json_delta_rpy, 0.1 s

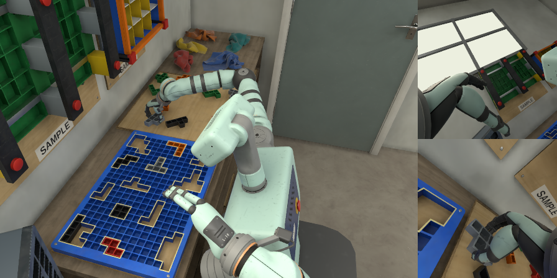R 603 -450 78, 0 0 -100, 96 -29 0, 45, tips 12 9 105, 17 67 105, 4 67 105. L 197 264 475, 66 -48 -58, -63 7 -77, 81, tips 13 10 103, 18 -89 104, 3 -90 105. Base. Camera 69 606 954, 20 -73 -65, -96 -27 2

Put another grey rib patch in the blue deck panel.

{"right": {"position": {"x": 7.7, "y": 22.6, "z": 0.1}, "rotation": {"roll": -0.2, "pitch": 0.1, "yaw": 3.5}, "grip": 0.38}}
